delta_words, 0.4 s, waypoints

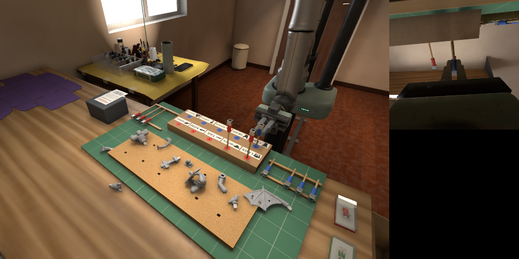R 204 388 495, -61 0 -79, 79 0 -61, 11. Base. Camera 491, 0 61 79, 100 0 0

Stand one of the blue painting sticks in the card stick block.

R left 1 down 2 near 2 tipaway 0 close 10 B500500500
